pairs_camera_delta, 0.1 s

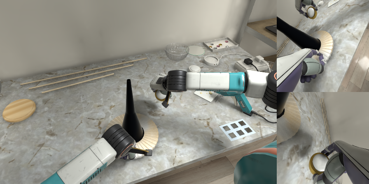R 110 3 939, 32 38 87, -78 -42 47, 64, tips 15 7 122, 24 87 123, 6 85 123, -8 28 65, -17 31 56. L -35 256 746, -2 88 47, -9 47 -88, 0, tips 33 -78 94, 29 -110 115, 5 -29 74, -8 -26 69, -19 -29 64. Camera 740, -1 -74 -67

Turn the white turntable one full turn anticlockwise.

R: position x=+0 y=+0 z=+0 grip=-15 thumb thumb_x=+1 thumb_y=+22 thumb_z=-3 index index_x=-1 index_y=-10 index_z=+1 middle middle_x=+0 middle_y=-12 middle_z=-2 ring ring_x=+0 ring_y=+0 ring_z=-1 little little_x=+0 little_y=+0 little_z=+1 | L: position x=+32 y=-2 z=+6 rotation rx=-1.0 ry=-3.0 rz=-3.3 grip=+1 thumb thumb_x=+0 thumb_y=+0 thumb_z=+0 index index_x=+1 index_y=+1 index_z=+1 middle middle_x=+0 middle_y=+0 middle_z=+0 ring ring_x=+0 ring_y=+0 ring_z=+0 little little_x=+1 little_y=+0 little_z=+1
